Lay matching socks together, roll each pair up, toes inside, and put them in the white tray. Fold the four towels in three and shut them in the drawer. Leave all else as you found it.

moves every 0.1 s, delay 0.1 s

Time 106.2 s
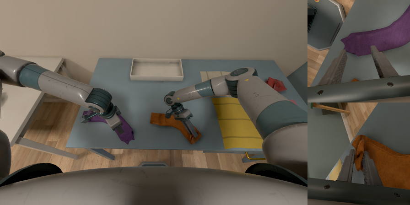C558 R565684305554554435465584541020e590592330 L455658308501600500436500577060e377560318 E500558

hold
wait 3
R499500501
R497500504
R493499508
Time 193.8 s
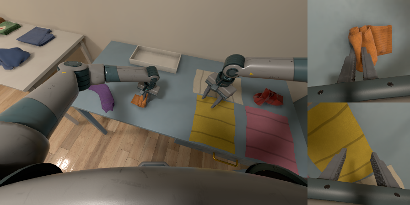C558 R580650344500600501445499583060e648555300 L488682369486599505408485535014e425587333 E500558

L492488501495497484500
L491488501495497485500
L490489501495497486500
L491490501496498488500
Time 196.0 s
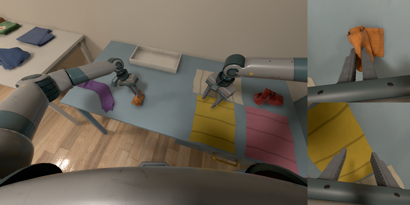C558 R581650344500600501445499583060e648555300 L477675372542590486415544527012e394592319 E500558

L489505502495500485500
L491507501495500485500
L492507501495500486500
L493508501496500487500
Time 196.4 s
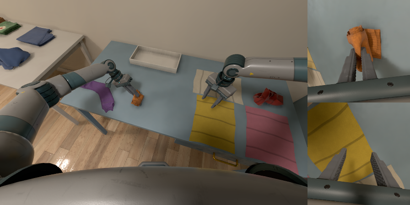C558 R581650344500600501445499583060e649555300 L473677373556580481423559525012e393597315 E500558

L493509500496499488500
L496508500497499489500
L498507499498500491500
L499504499499500495500
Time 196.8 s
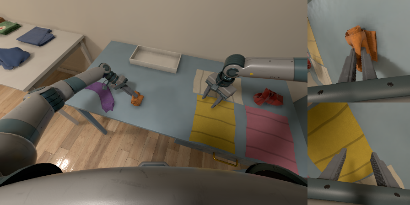C558 R581650344500600501445499583060e649555300 L471680373568570478433571521012e395603313 E500558

hold
hold
L500499499
hold
hold
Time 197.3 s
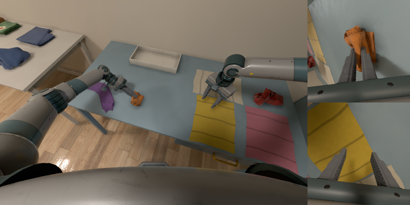C558 R581650344500600501445499583060e648555300 L471681373571567477436574521012e397605313 E500558

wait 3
L499499499501500502500
L498499499502500505510
L497498500503500510505
L496498500504500513506e493484507
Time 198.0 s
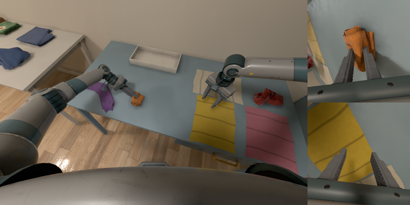C558 R581650344500600501445499583060e648555300 L471681373568570478434572521022e396604313 E500558

L496498500505500515500
L496499500505500516513
L495500500505500516500
L494500501505500517509
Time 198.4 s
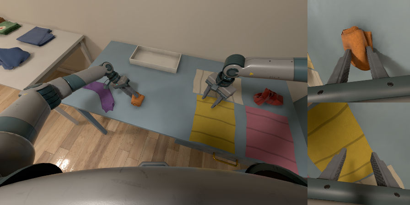C558 R581650344500600501445499583060e649555300 L470681374555582482422558525038e393599315 E500558

L493500502505501516500
L493501502506501516509
L493501502506500516500
L492501501506500517506
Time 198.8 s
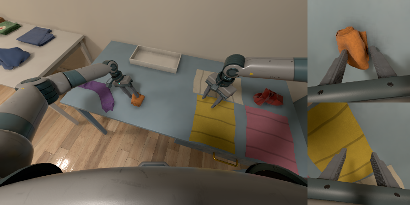C558 R581650344500600501445499583060e648555300 L467682375539591487413541528056e393594318 E500558

L493498501505500517500
L493496501505500516500
L495490501505500516500e511483514
L496487500505500516511e513482515
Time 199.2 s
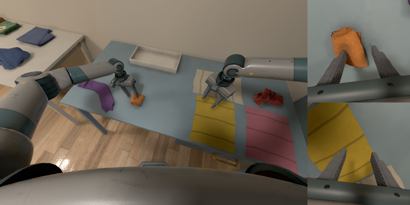C558 R580650344500600501445499583060e648555300 L465682375521598493407522530062e395589321 E500558

L498485499505500513500
L501487498504500510512
L505489497502500508500
L509491496502500506505
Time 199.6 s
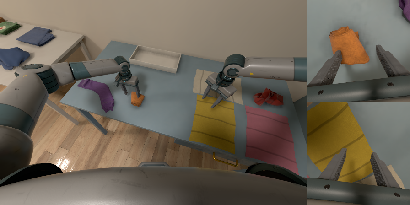C558 R580650344500600501445499583060e648555300 L465677375506600498405506530085e397584325 E500558

L511493495501500505500
L509495495
L506496497
hold
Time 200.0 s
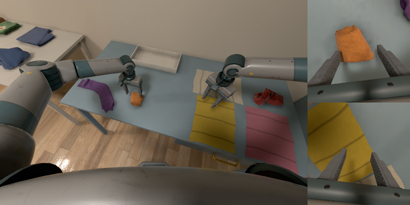C558 R580650344500600501445499583060e648555300 L468675374501600499405501530090e401582327 E500558

hold
hold
hold
B502505498
B505514495
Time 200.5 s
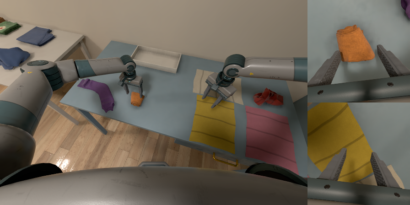C558 R580650344500600501445499583060e648555300 L469675374500600499405501530090e402582328 E500558

L498500499 B509525490
L496501500500500500500 B513535487
B516544484
B519551481
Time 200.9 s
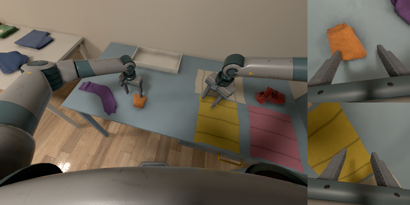C558 R579650344500600501445499583060e649555301 L468675375500600499405500530090e402582327 E500558

B521557478
B523561476
B524563475
B525564475
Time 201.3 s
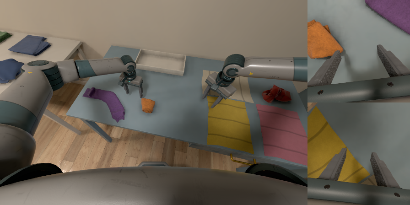C558 R580650344500600501445499583060e648555301 L469675374500600499405500530090e402582328 E500558

L499499499 B524564476
B523561476
B521557478
B519551480
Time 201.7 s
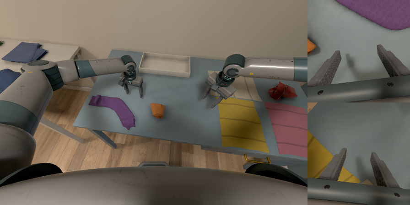C558 R581650344500600501445500583060e649555300 L469675374500600499405500530090e403582328 E500558

B516544483
B513535487
B510525491
B506515494
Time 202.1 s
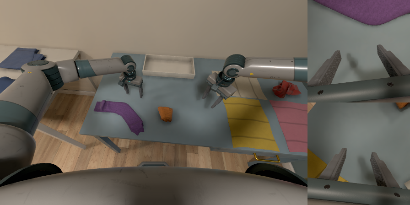C558 R581650344500600501445500583060e651555300 L469675374500600499405501530090e404582327 E500558

hold
hold
hold
hold
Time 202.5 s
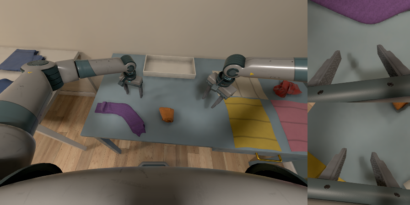C558 R581650344500600501445499583060e648555300 L469675374500600499405500530090e402582328 E500558

hold
hold
hold
hold
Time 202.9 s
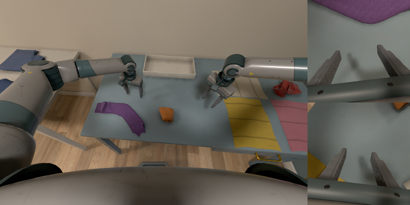C558 R580650344500600501445499583060e649555300 L469675374500600499405500530090e402582328 E500558

hold
L500497491500501500497
L500496483500503500500
L500494471500506500496
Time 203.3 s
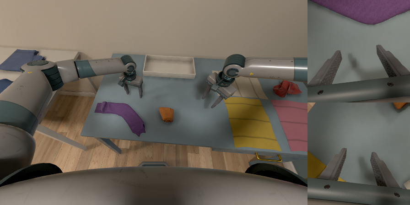C558 R580650344500600501445499583060e648555300 L469675373500600499405500531087e401582328 E500558

L501493461500508500491
L502493455500509500500
L503494453500509500494
L504495452500509500500e488499494
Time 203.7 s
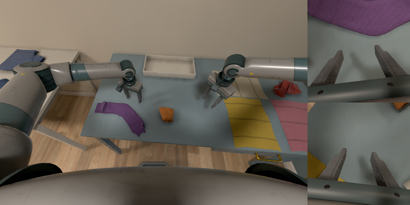C558 R580650344500600501445499583060e648555300 L470673361500600500408500539071e397582325 E500558

L503495452500510500493
L504496452500511500500
L504497453500512500496
R499499499 L505499453500514501500
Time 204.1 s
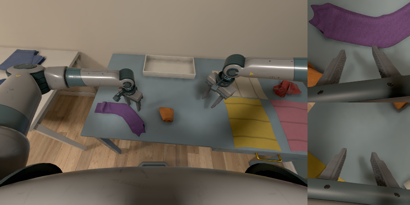C558 R580650344500600501445499583060e648555300 L471672345500600501413499550060e392582323 E500558

L506502453501516502496
L509505454502517503500
L512507456503518503495e517510505
L516510460504518504500e523513507
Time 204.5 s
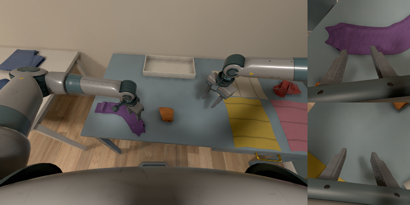C558 R580650344500600501445499583060e648555301 L474673330498600503424496565051e393585322 E500558

L517513464504518504500e527514508
L516513470503516503500
L513511478502513502500
L508506487
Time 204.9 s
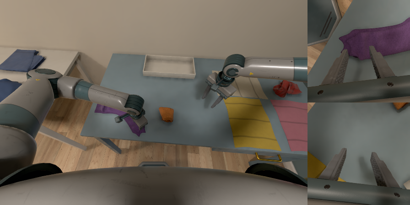C558 R580650344500600501445499583060e648555301 L479677319494600508439490578052e401589325 E500558

L503503494
L501501497500501500500
hold
hold
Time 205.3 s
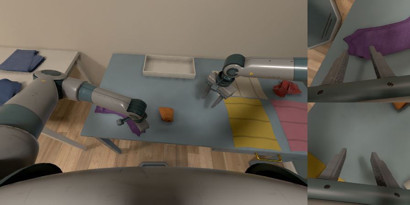C558 R580650344500600501445499583060e648555301 L481678317494599509442489581052e404591325 E500558

hold
L499502498
L499506497
L499511496
L499515495
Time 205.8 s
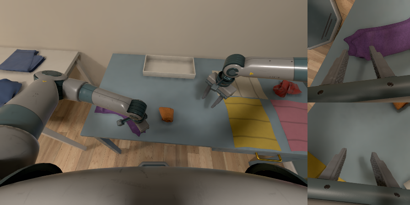C558 R580650344500600501445499583060e648555301 L481679316494599509442490581052e404592325 E500558

L499518495
L499519496499500500500
L499517497499500499500
L499513499499500499500
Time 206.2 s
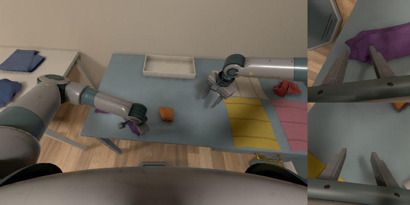C558 R580650344500600501445499583060e648555301 L481685315494600508442490581052e405595323 E500558

hold
hold
L499500499
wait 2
L499500499500500500495
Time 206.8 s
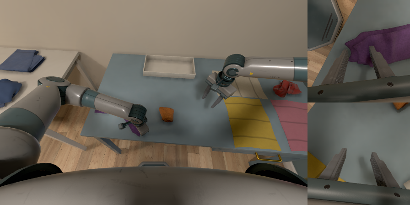C558 R580650344500600501445499583060e648555301 L481688315495600507442491581052e404597322 E500558

L498501501501500500500
L497501502502500501489
L496501503
L496500502502500501493
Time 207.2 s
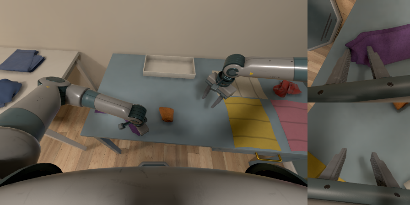C558 R580650344500600501445499583060e648555301 L481688316494599508442490581041e404597322 E500558

L496500503502500501500
L496500503502500501493
L496501503502500502500
L496500503503500502494
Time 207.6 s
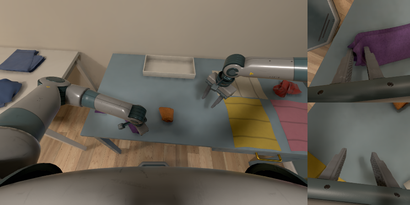C558 R580650344500600501445499583060e648555301 L480688317493599510443488581027e404597322 E500558

L496500503503500502500
L497500503503500502494
L496501503503500502500
L496501503503500502494
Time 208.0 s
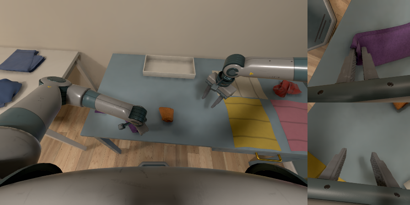C558 R580650344500600501445499583060e648555301 L479688318491599513443484580015e405597322 E500558

L496500503503500502500
L497500502502500502495
hold
L498501501501500500500
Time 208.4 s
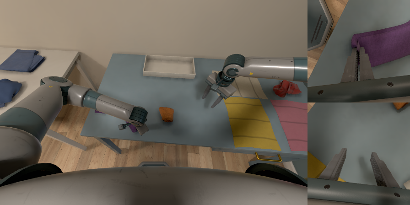C558 R580650344500600501445499583060e648555301 L478688319488598516443480580005e406597323 E500558

L499501500
hold
hold
hold
hold
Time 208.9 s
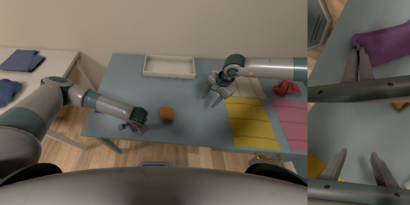C558 R580650344500600501445499583060e648555301 L478688320488598517443480580005e406597323 E500558

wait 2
L499498499498500499500
L499495499495500497500
L500491499492500495500
L499488499489500493500
L499486500488500491500
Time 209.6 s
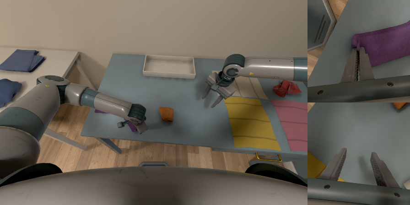C558 R580650344500600501445499583060e648555301 L478687319492599511443486581005e404596323 E500558

L498487501487500490500
L496488504487499490500
L494490506487499491500
L494491508488500491500
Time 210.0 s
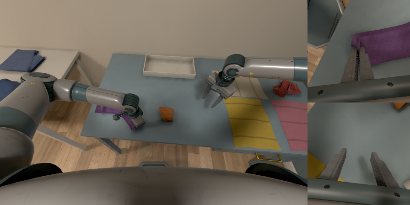C558 R580650344500600501445499583060e648555301 L477683320502600496442504581005e396591321 E500558

L494493508488500491500
L493495509488500491500
L493497509488500491500
L492499510488500491500
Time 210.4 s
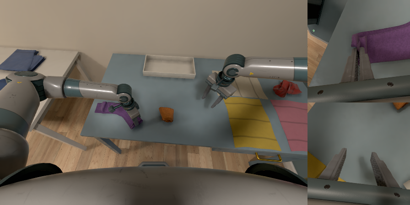C558 R580650344500600501445499583060e648555301 L475681323512598482443521580005e389587319 E500558

L493500510488500491500
L493502509488500491500
L494503508488500491500
L494506507490500493500
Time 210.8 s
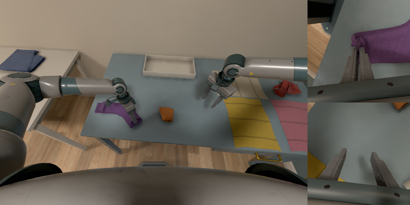C558 R580650344500600501445499583060e648555301 L473681327522592469447538576005e386587317 E500558

L494508506492499494500
L495508504495500496500
L497508502496500497500
hold
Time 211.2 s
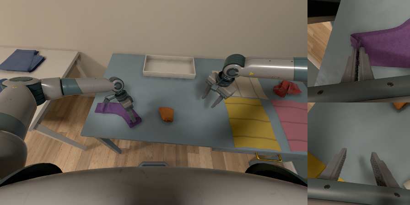C558 R580650344500600501445499583060e648555300 L471684329528587460449549571005e385590315 E500558

hold
hold
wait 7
L499500499502500501500
L498500500504500503510e501494504
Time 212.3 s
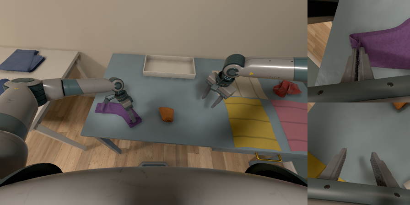C558 R580650344500600501445499583060e648555301 L471685329529587459450550571005e386591315 E500558

L498500502507500505509
L497500503510500507508
L497501504512500508500
L496501504512500508509
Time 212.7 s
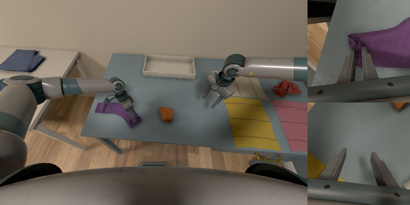C558 R580650344500600501445499583060e648555301 L471685330524590465448543574024e386589316 E500558

L496501504512500508500
L496501504511500508510
L495501504510500507500
L495501505509500506505
